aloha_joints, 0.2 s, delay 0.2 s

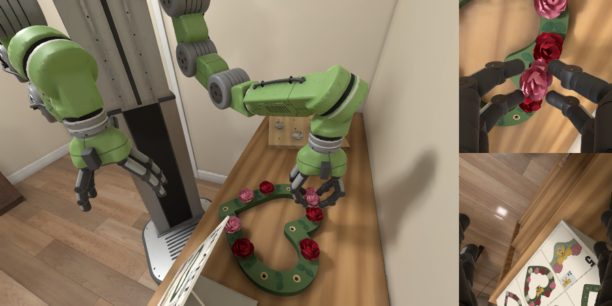R joints -16 -46 96 68 106 164 50, 387 -107 209, 0 0 -100, 31 95 0, 126, tips 18 -74 147, 18 74 147, -18 74 147, -18 -74 147. L joints 8 5 52 51 52 -138 -84, 551 269 118, -1 0 -100, 61 79 0, 22, tips 19 19 145, 18 -18 145, -18 -19 145, -18 19 145. Torso joints 738. Base. Camera 773 -41 512, -73 34 -58, 48 87 -8
[0.148, 0.083, 0.902, 0.888, 0.907, -2.403, -1.470, 0.17, 0.019, 0.019, 0.145, 0.018, -0.018, 0.145, -0.018, -0.019, 0.145, -0.018, 0.019, 0.145, -0.287, -0.800, 1.681, 1.183, 1.849, 2.859, 0.879, 1.00, 0.018, -0.074, 0.147, 0.018, 0.074, 0.147, -0.018, 0.074, 0.147, -0.018, -0.074, 0.147, 0.738, 0.000, 0.000, 0.000]

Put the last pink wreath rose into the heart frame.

[-0.022, 0.367, 0.690, 0.744, 0.816, -2.261, -1.533, 0.05, 0.019, 0.016, 0.144, 0.018, -0.013, 0.144, -0.018, -0.013, 0.143, -0.018, 0.013, 0.143, -0.287, -0.803, 1.681, 1.183, 1.862, 2.847, 0.891, 1.00, 0.018, -0.074, 0.147, 0.018, 0.074, 0.147, -0.018, 0.074, 0.147, -0.018, -0.074, 0.147, 0.739, 0.000, 0.000, 0.000]
